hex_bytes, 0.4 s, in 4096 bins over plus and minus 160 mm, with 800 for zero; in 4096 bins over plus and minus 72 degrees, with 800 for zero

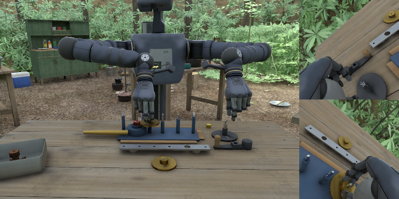R -4 292 781, 2 100 -2, -4 -1 -100, 15, tips 14 32 124, 24 63 125, 6 61 125, -10 43 56, -22 42 50. L 291 276 763, 0 100 0, 3 0 100, 19, tips 15 -23 125, 15 -71 126, 6 -43 74, -10 -40 66, -22 -39 60. Base. Camera 360, 0 27 96, 100 1 0

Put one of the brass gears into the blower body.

8027F982B800800800CAC7F271D83B814896828800884831800800800800800800800800800800800800CB5800800800800800800800800800800800800800800800800800800
